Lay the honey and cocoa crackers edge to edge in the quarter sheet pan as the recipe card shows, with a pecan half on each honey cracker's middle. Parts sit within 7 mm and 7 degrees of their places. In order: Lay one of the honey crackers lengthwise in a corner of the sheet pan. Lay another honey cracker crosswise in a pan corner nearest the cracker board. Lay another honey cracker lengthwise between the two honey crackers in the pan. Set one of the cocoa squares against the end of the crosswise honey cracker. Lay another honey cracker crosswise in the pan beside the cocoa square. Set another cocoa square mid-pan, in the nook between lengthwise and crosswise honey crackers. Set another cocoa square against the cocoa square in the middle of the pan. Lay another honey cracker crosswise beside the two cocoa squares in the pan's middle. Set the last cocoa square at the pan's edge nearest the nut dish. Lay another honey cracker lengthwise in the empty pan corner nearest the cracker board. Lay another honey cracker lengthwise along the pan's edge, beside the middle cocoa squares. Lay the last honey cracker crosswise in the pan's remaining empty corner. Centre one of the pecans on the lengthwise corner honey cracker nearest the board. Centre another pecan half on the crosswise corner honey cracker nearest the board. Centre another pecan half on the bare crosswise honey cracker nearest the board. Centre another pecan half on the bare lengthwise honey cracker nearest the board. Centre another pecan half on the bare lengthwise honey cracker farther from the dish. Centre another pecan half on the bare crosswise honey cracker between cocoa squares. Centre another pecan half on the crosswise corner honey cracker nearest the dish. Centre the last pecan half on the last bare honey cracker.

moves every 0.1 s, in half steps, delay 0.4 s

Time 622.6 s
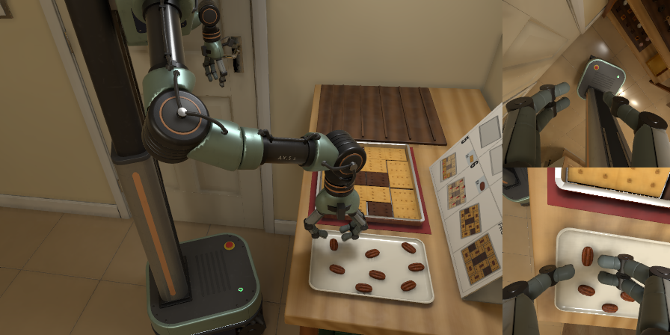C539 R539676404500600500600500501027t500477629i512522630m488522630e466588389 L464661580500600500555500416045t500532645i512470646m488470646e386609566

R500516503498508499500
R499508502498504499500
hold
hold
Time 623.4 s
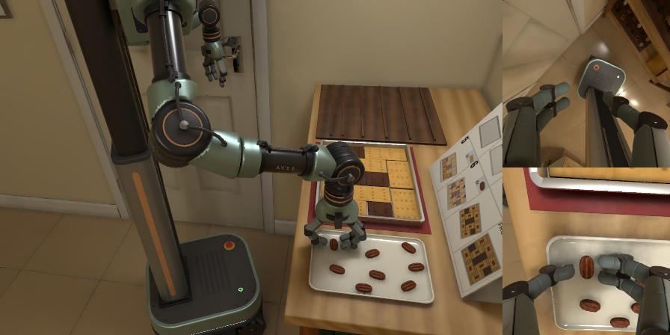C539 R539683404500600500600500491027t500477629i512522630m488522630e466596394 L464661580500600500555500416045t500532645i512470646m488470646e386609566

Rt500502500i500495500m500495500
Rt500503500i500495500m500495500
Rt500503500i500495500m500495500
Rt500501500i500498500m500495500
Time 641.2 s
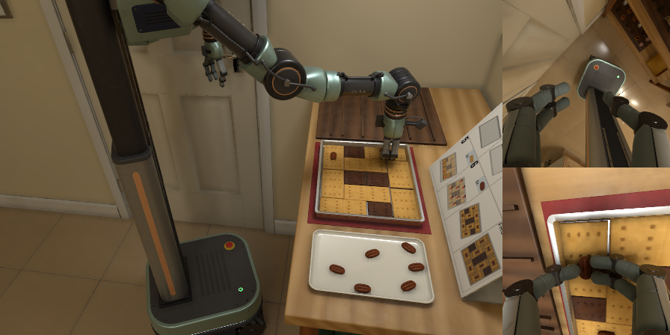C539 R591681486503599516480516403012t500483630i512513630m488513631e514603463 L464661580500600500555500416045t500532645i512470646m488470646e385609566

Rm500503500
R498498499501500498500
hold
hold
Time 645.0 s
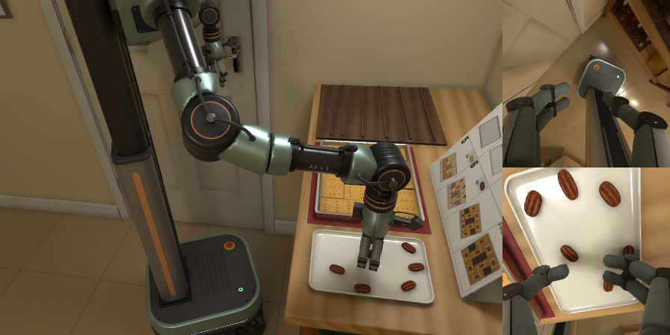C539 R554675388500600500464500407041t500470630i512528631m488528631e479593395 L464661580500600500555500416045t500532645i512470646m488470646e386609566

hold
hold
hold
hold
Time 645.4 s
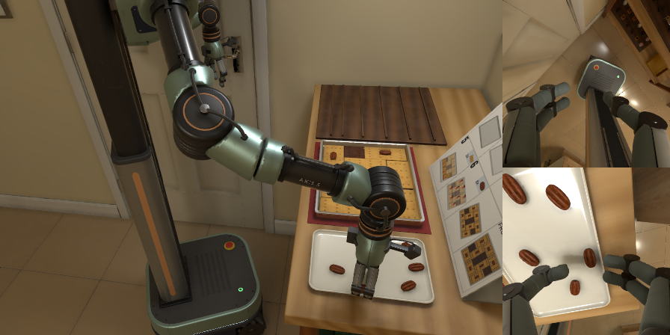C539 R550676375500600500461501408041t500470630i512528631m488528631e477588391 L464661580500600500555500416045t500532645i512470646m488470646e386609566

R498498503
R497498505
hold
hold
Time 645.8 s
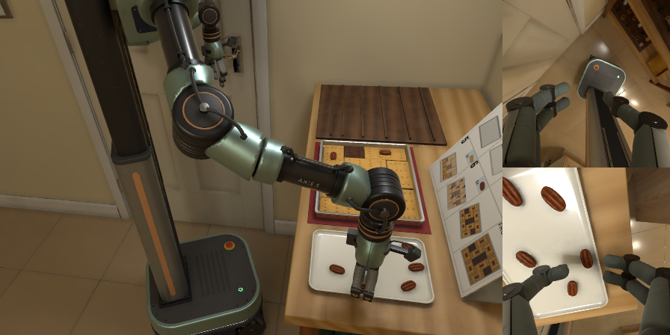C539 R549676374501600500461500408041t500470630i512528631m488528631e477588391 L464661580500600500555500416045t500532645i512470646m488470646e386609566

hold
R499500504500494500500
R499502504500490500500
R500504507499482502500
R499506509499478502500
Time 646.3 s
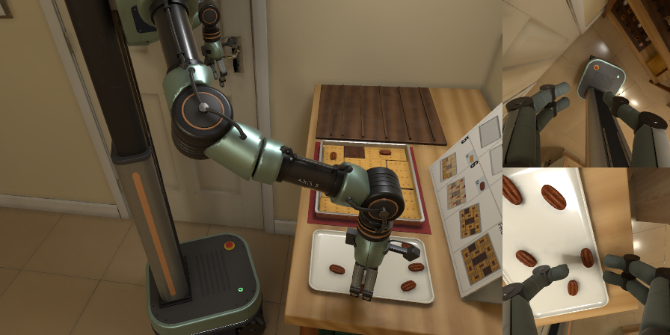C539 R549676374501600500461500408041t500470630i512528631m488528631e477588391 L464661580500600500555500416045t500532645i512470646m488470646e386609566

R499506509500480500500
R499506504500486500500
R499510502500492500500
R499516502
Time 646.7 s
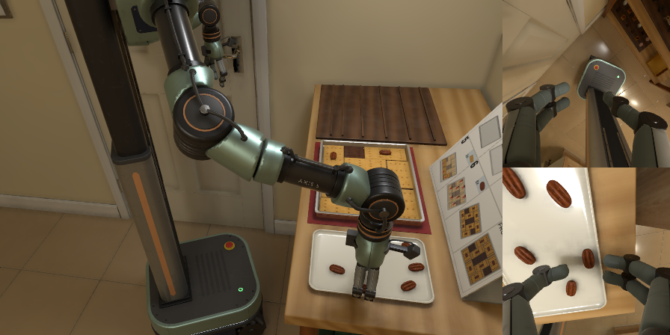C539 R549677375500600500470500405041t500470630i512528631m488528631e477589391 L464661580500600500555500416045t500532645i512470646m488470646e386609566

R499520502
R498520503
R498512503
hold
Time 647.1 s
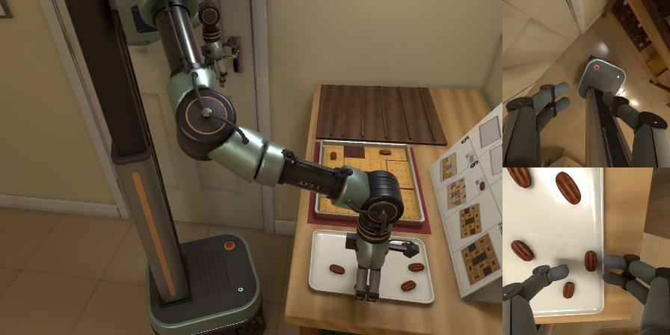C539 R549680376500600500479500402041t500470630i512528631m488528631e478591393 L464661580500600500555500416045t500532645i512470646m488470646e386609566

Ri500501501m500501501
Rt500507500i500497501m500497501
Ri500496501m500496501
Ri500496501m500496501
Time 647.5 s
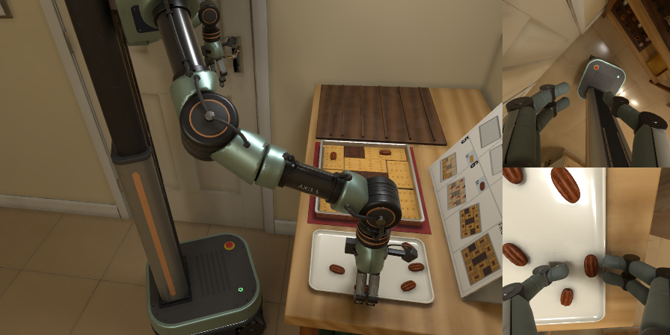C539 R549683376500600499479499402041t500470630i512528630m488528630e479593395 L464661580500600500555500416045t500532645i512470646m488470646e386609566

Ri500496501m500496501
Ri500496501m500496501
Rt500502500i500495501m500496501
Rt500503499i500496500m500495500
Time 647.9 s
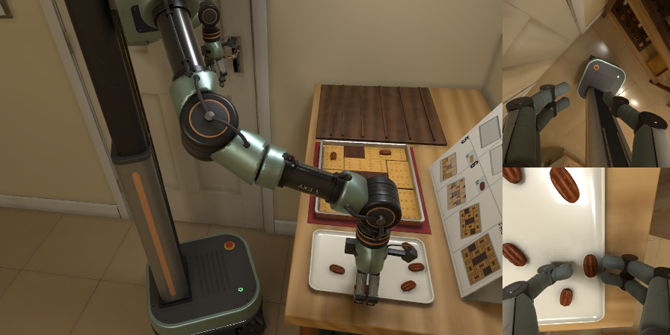C539 R549683375500600499479499402032t500476630i512525630m488525630e479594395 L464661580500600500555500416045t500532645i512470646m488470646e386609566

Rt500503499i500495500m500495500
Rt500503500i500496501m500496501
Rt500503500i500496501m500496501
Rt500503500i500496501m500496501
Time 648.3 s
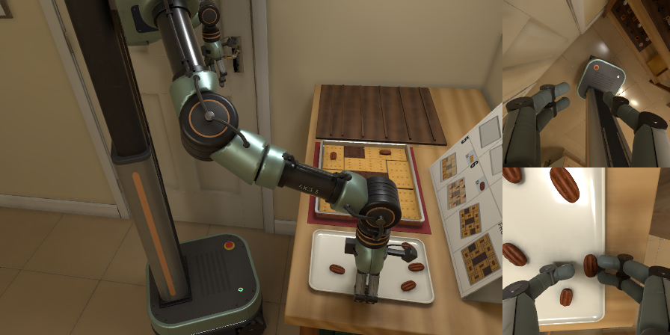C539 R549683375500600499479499402026t500478630i512521630m488521630e479594395 L464661580500600500555500416045t500532645i512470646m488470646e386609566

Rt500504500i500496501m500495501
Rt500504500i500496501m500495501
Rt500504500i500495500m500495500
Rt500501498i500499499m500499499
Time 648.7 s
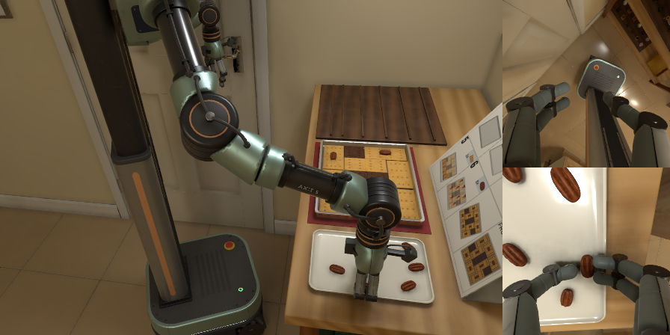C539 R549683376500600499479499402017t500481630i512515630m488515630e479594395 L464661580500600500555500416045t500532645i512470646m488470646e386609566

Rm500499498
hold
hold
Rt500502499
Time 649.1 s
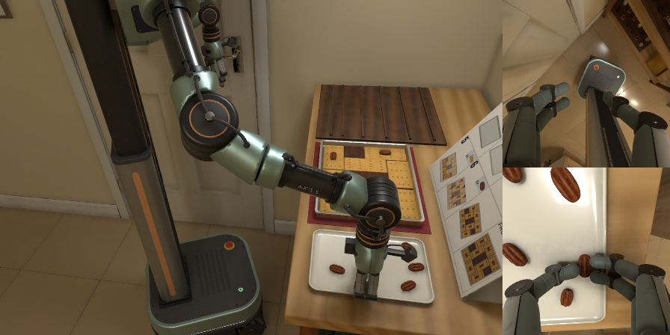C539 R549683376500600499479499402012t500483631i512512631m488512632e479594395 L464661580500600500555500416045t500532645i512470646m488470646e386609566

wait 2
R499490502
R499478502
R502466511
R503462527
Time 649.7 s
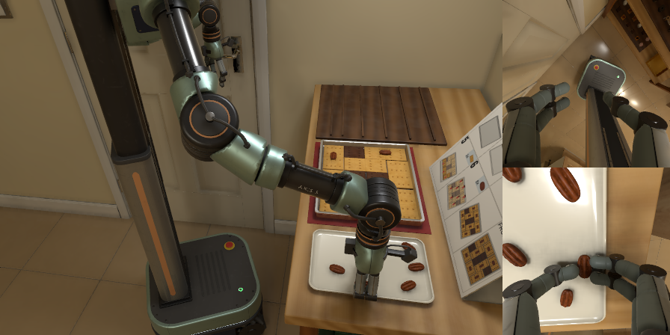C539 R549683376500600500478500402012t500483629i512512630m488512630e479594395 L464661580500600500555500416045t500532645i512470646m488470646e386609566

R509464550
R515472569
R521484588
R524492601500498500500
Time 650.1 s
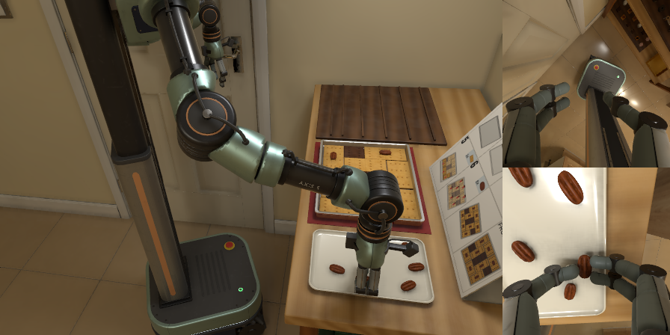C539 R550679377500600500478500402012t500483629i512513630m488512630e478592393 L464661580500600500555500416045t500532645i512470646m488470646e386609566

R525498606
R526498609
R524498608
R523496607
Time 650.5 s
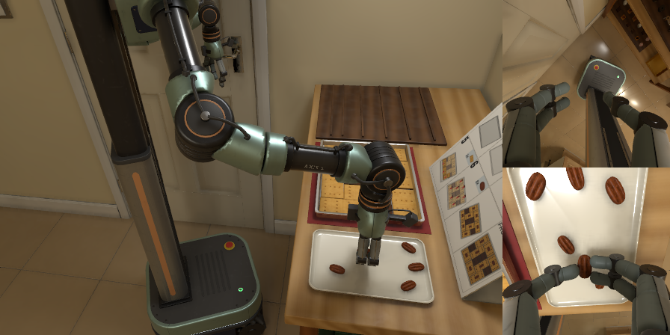C539 R553674392500600500479500402012t500483629i512513630m488512630e477593394 L464661580500600500555500416045t500532645i512470646m488470646e386609566

R524498605
R523498602
R524498605501498498500
R524498605
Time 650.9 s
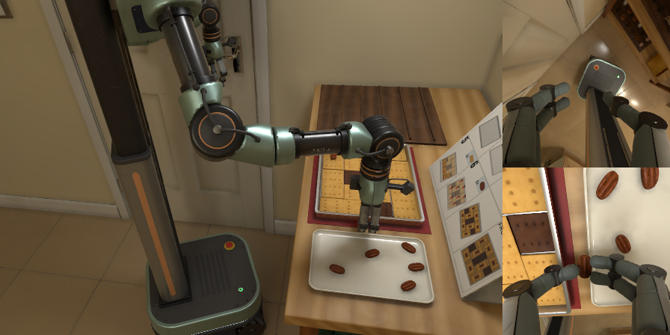C539 R559674415500600500479499402012t500483629i512513630m488512630e480604406 L464661580500600501555500416045t500532645i512470646m488470646e386609566

R522500604
R524500605
R524500605
R524502605500498500500
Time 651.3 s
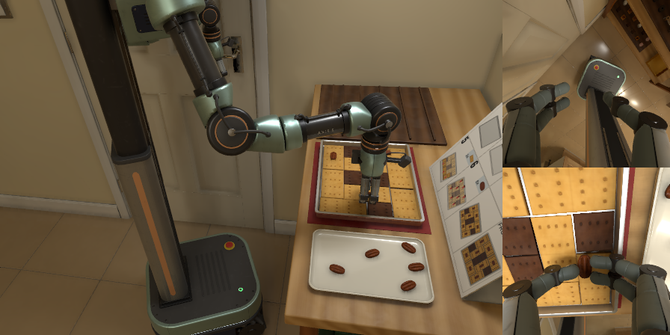C539 R564674437500600500480500402012t500483629i512513630m488512630e485613423 L464661580500600500555500416045t500532645i512470646m488470646e386609566

R521504595
R518502582
R511500557
R506500533
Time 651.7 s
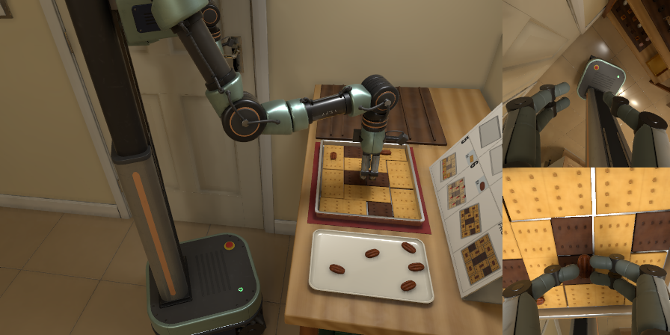C539 R570675459500600500480500402012t500483629i512513630m488512630e491617443 L464661580500600500555500416045t500532645i512470646m488470646e386609566

R501500516
hold
hold
hold
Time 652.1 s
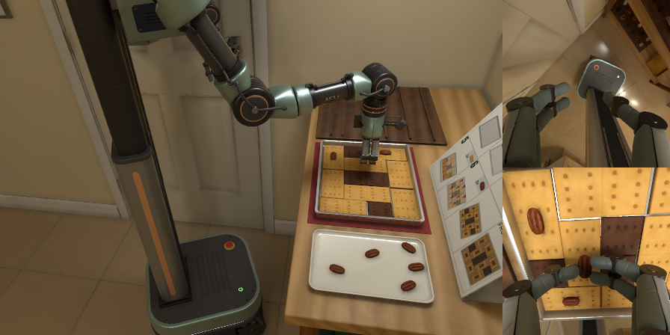C539 R573675474500600500481500402012t500483629i512513630m488512630e495616457 L464661581500600500555500416045t500532645i512470646m488470646e386609566

hold
hold
R498500496
hold
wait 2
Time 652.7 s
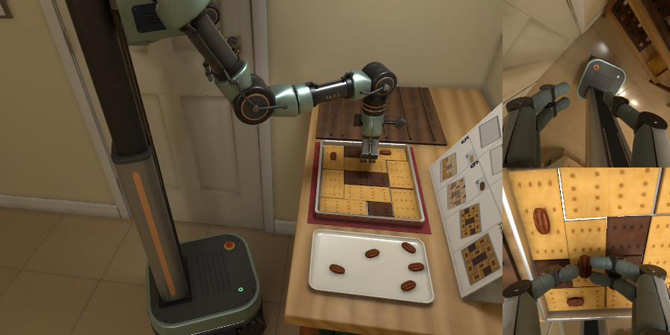C539 R574676475500600500481500402012t500483629i512513630m488512630e496616459 L464661580500600500555500416045t500532645i512470646m488470646e386609566

R497502498500498500500
R497508498500496500500
R497518498500494500500
R498522496500492500500
R498518496500492500500
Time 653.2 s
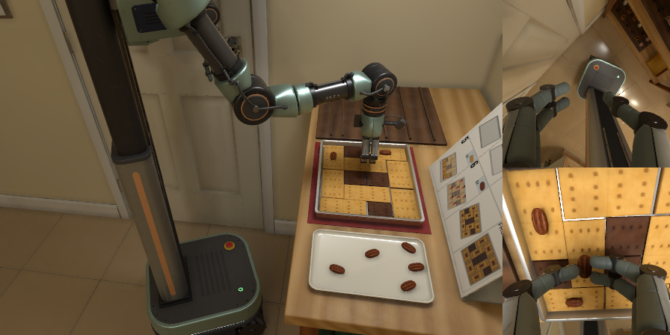C539 R574676475500600500481500402012t500483629i512513630m488512630e496616459 L464661580500600500555500416045t500532645i512470646m488470646e386609566

R498512496500494500500i500498500m500499500
Rt500501500i500499500
Rt500499500i500501500m500501500
Rt500497500i500503500m500502500
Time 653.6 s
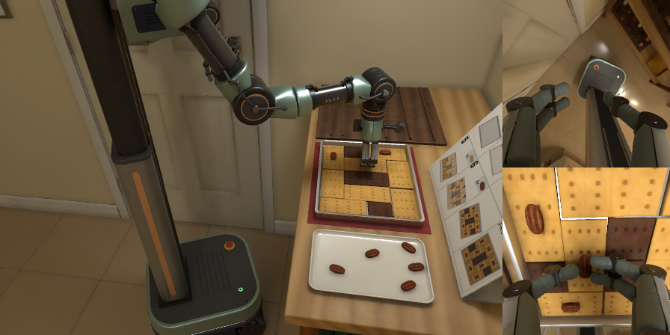C539 R573679474500600500485500401012t500483629i512513630m488512630e496616458 L464661581500600500555500416045t500532645i512470646m488470646e386609566

Rt500496500i500504500m500504500
Rt500498500i500505500m500506500
hold
hold
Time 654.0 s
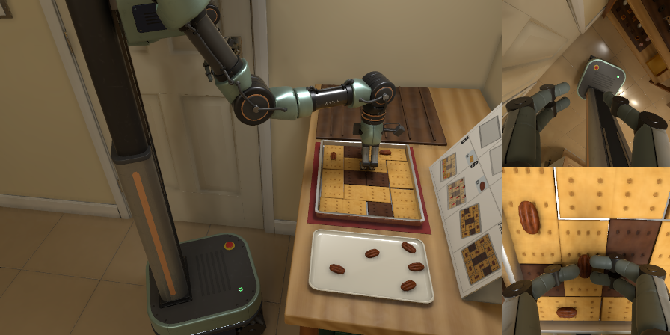C539 R573681474500600500488500401012t500483629i512513631m488512630e496616458 L464661580500600500555500416045t500532645i512470646m488470646e386609566

Rt500501500
hold
hold
R497492500
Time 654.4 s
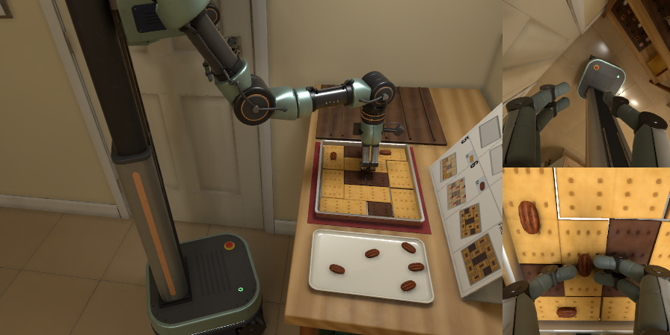C539 R573681474500600500488500401020t500480629i512517630m488517630e496616458 L464661580500600500555500416045t500532645i512470646m488470646e386609566

R497484500
hold
hold
R498498499
hold
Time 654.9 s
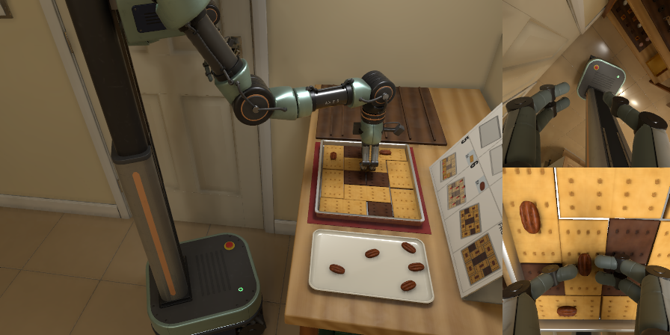C539 R573680474500600500488500401021t500481629i512518631m488519630e496616458 L464661580500600500555500416045t500532645i512470646m488470646e386609566

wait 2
R498492499t500497500i500503500m500503500
R498486499
R500482490500506500500
R500480476500512500500
R504480453501520498500
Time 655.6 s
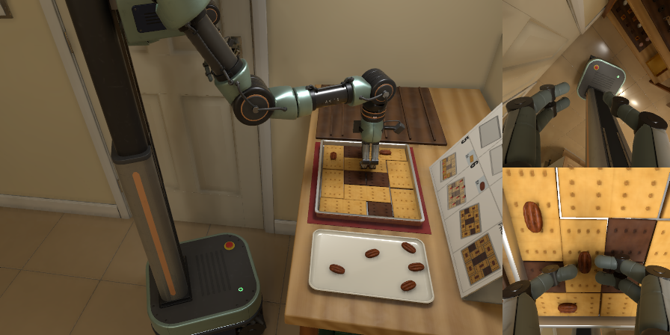C539 R573679474500600500488500401021t500481629i512518631m488519630e495616458 L464661580500600500555500416045t500532645i512470646m488470646e386609566

R503486433500526500500
R505492413500530500500
R507496400500532500500
R508498395500532500500
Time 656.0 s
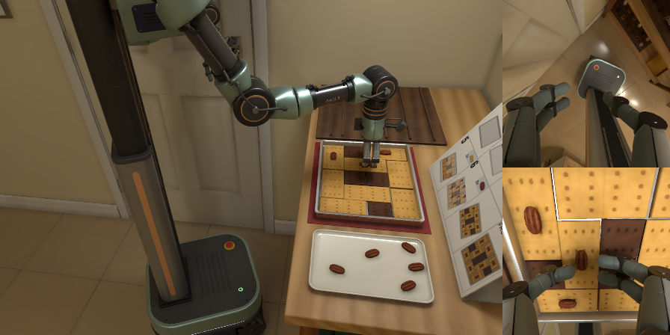C539 R574676471500600500484500401026t500478629i512521631m488521631e496616456 L464661581500600500555500416045t500532645i512470646m488470646e386609566

R508498398500530500500
R508498403500528500500
R507496400500530500500
R508498398498530499500
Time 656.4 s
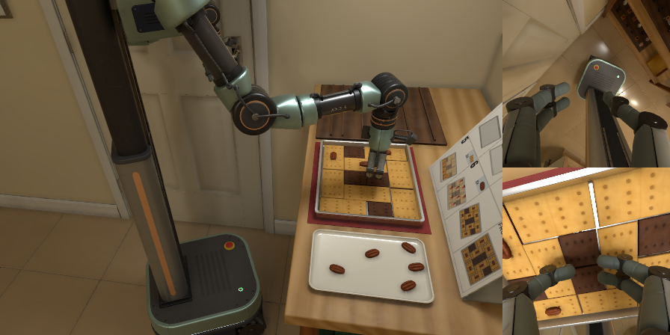C539 R575674455500600500464500407026t500478629i512521631m488521631e496615444 L464661580500600500555500416045t500532645i512470646m488470646e386609566

R508500398498530499500
R508502403500530500500
R508502403500530500500
R508504410500530500500
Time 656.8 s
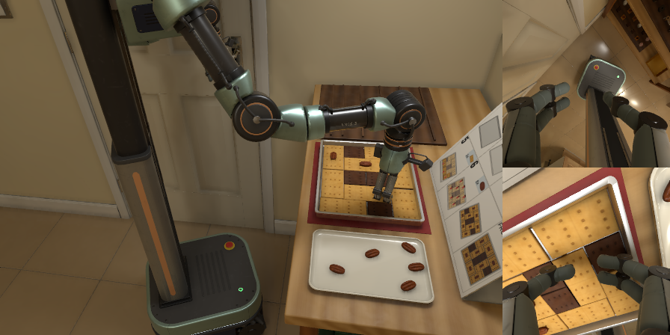C539 R577674434500600500444500417026t500478629i512521631m488521631e498610430 L464661580500600500555500416045t500532645i512470646m488470646e386609566

R504504425498528499500
R502502445498524499500
R500500466498518499500
R499498487
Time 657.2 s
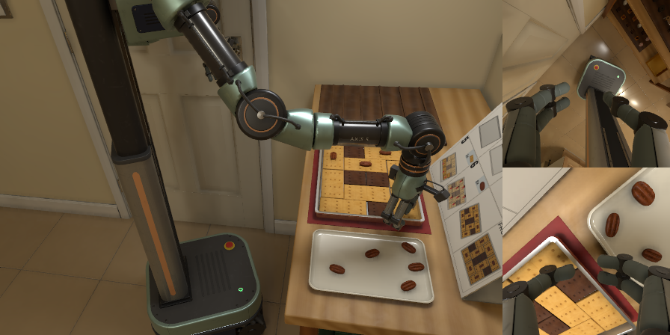C539 R579675412500600500427500432026t500478629i512521631m488521631e502603421 L464661580500600500555500416045t500532645i512470646m488470646e386609566

hold
R498498503500500500500
hold
hold
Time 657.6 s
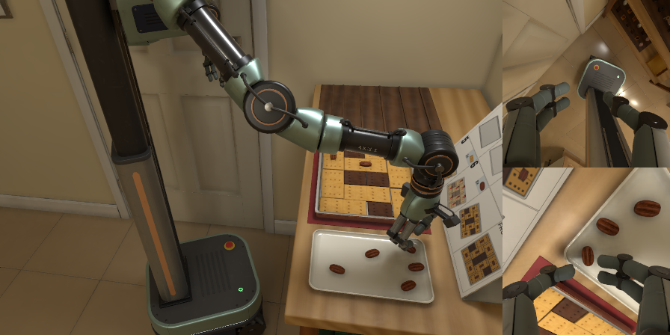C539 R581676399500600500416500445026t500478629i512521631m488521631e506598418 L464661580500600500555500416045t500532645i512470646m488470646e386609566

hold
R497496500
hold
R497494500
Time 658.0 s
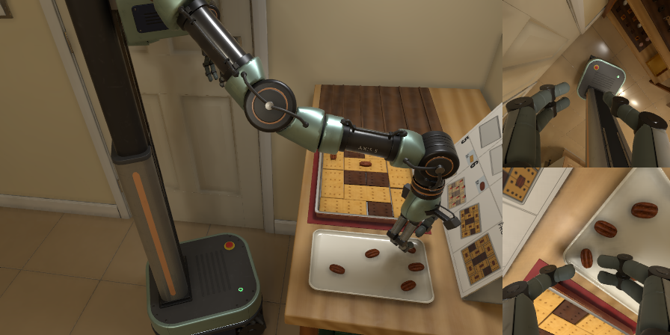C539 R581676399500600500416500446026t500478629i512521631m488521631e506598418 L464661580500600500555500416045t500532645i512470646m488470646e386609566

R498496503
hold
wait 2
R497502500
R497510500500496500500
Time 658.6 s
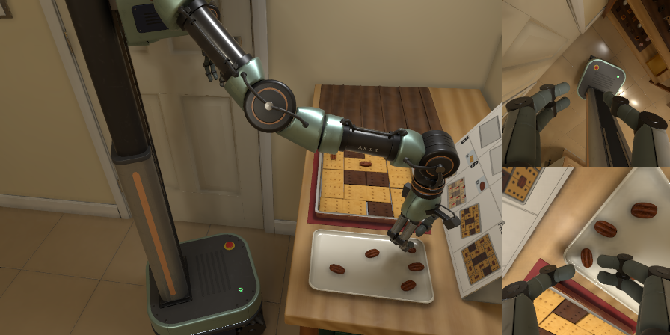C539 R581676399500600500416500446026t500478629i512521631m488521631e506598418 L464661580500600500555500416045t500532645i512470646m488470646e386609566

R497522500500492500500
R497528500498490499500
R497524500498492499500
R497516500
R497506500501498498500
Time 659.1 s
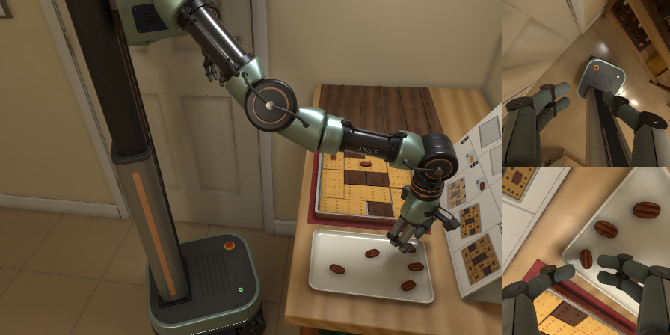C539 R580678399500600500417500445026t500478629i512521631m488521631e506598419 L464661580500600500555500416045t500532645i512470646m488470646e386609566

R496500502
hold
Rt500506500i500496500m500496500
Ri500495500m500495500
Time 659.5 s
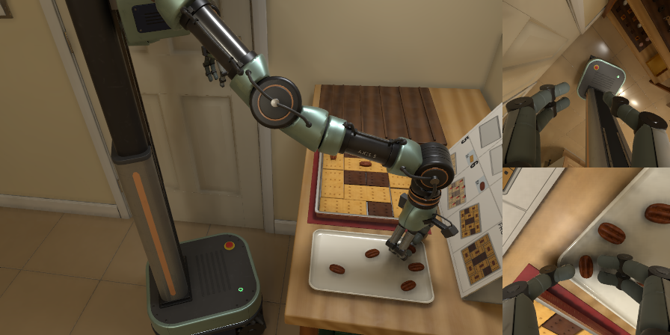C539 R580683399500600500419500441026t500478629i512521631m488521631e509598421 L464661580500600500555500416045t500532645i512470646m488470646e386609566

Rt500505500i500495500m500495500
Rt500503500i500495500m500495500
Rt500502500i500495500m500495500
Rt500502500i500495500m500495500
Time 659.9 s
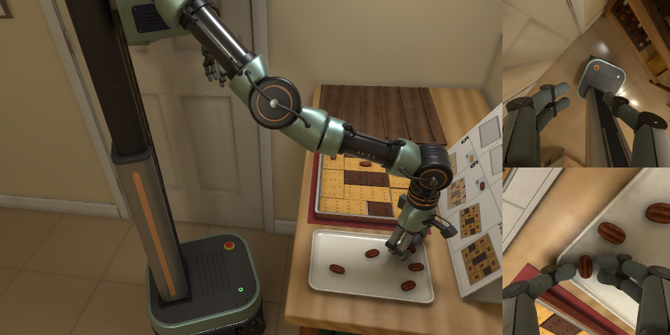C539 R580683399500600500420500441022t500481629i512519631m488520631e508598421 L464661580500600500555500416045t500532645i512470646m488470646e386609566

Rt500503500i500495500m500495500
Rt500500499i500499499m500499499
Rt500501498
hold
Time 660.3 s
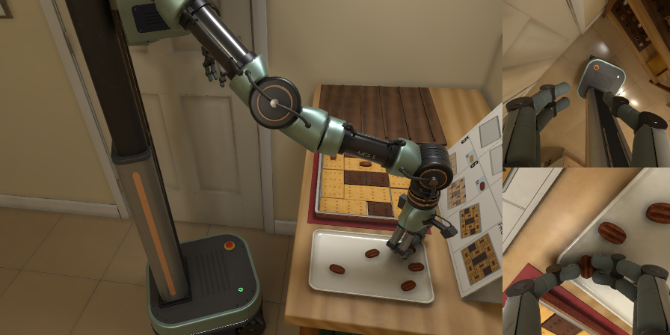C539 R580683399500600500420500441012t500484630i512514631m488514631e508598421 L464661580500600500555500416045t500532645i512470646m488470646e386609566

Rt500503499i500498499m500498499
hold
hold
R497488500
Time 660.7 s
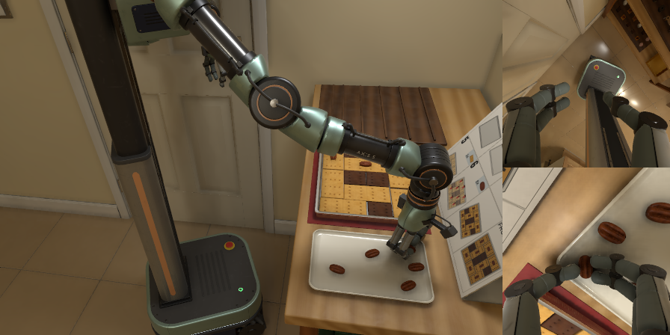C539 R580683399500600500420500441012t500484629i512513631m488513631e508598421 L464661580500600500555500416045t500532645i512470646m488470646e386609566

R499478502500498500500
R499466504500492500500
R499462509500484500500
R502464518500472500500
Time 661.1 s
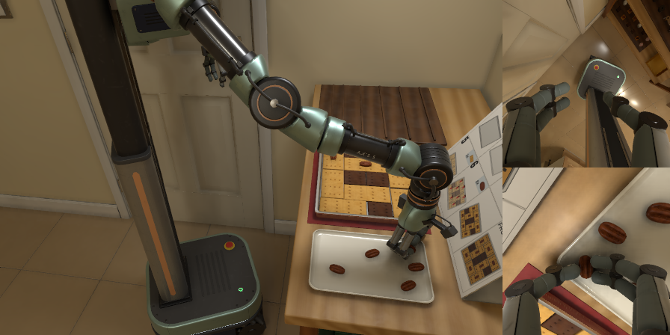C539 R580683399500600500420500441012t500484630i512513631m488514631e508598421 L464661580500600500555500416045t500532645i512470646m488470646e386609566

R502472528500464500500
R505482538500460500500
R507492539500460500500
R507498542500462500500
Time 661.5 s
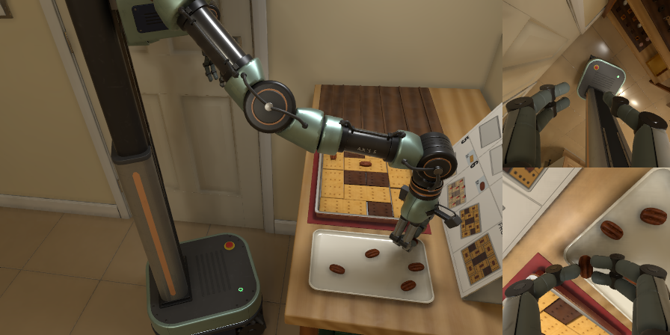C539 R581677400500600500425500434012t500484630i512513631m488513631e506598418 L464661580500600500555500416045t500532645i512470646m488470646e386609566

R507498542500462500500
R506496541500462500500
R507496542500460500500
R507498542500460500500
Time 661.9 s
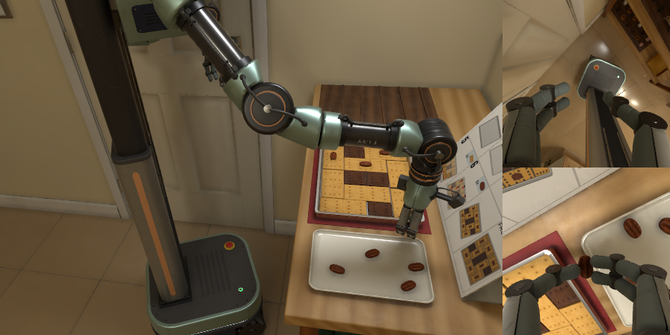C539 R582674407500600500446500416012t500484630i512513631m488513631e505600420 L464661580500600500555500416045t500532645i512470646m488470646e386609566

R507498542500462500500
R506498541500462500500
R506496541500460500500
R506496541500460500500
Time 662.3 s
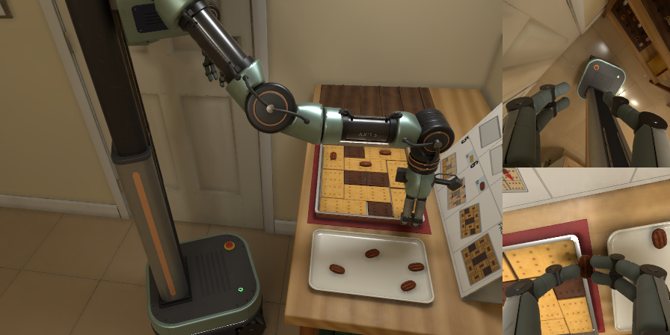C539 R584674416500600500472500404012t500484630i512513631m488513631e506602424 L464661580500600500555500416045t500532645i512470646m488470646e386609566

R507498539500462500500
R508498540501462498500
R507498542501460498500
R506498541500462500500
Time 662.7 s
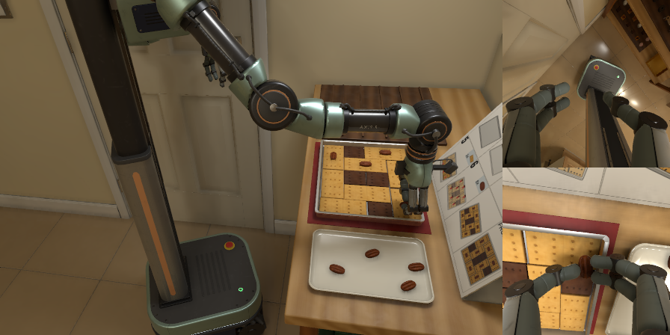C539 R586674425500600500501500400012t500484630i512513631m488513631e507603429 L464661580500600500555500416045t500532645i512470646m488470646e386609566

R506498541500462500500
R507498539500462500500
R507498542498460499500
R507496542498460499500
